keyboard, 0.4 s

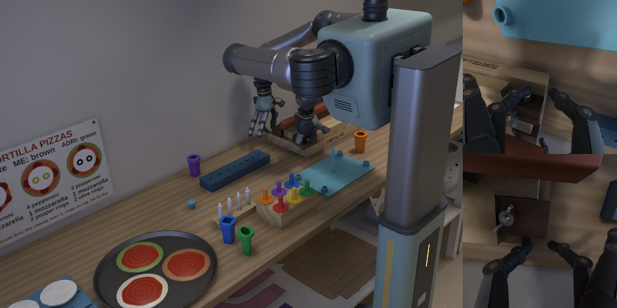R 91 882 1870, 8 99 -6, -62 1 -78, 25, tips 0 -22 145, 23 103 129, 0 21 146, -23 103 129. L 226 887 1716, 5 94 33, -73 26 -64, 28, tips 0 23 145, 23 -101 131, 0 -22 146, -23 -102 129. Base. Camera 949, -4 47 88, 100 8 0

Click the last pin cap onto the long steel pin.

R> d2 s1 x1 L> a1 w3
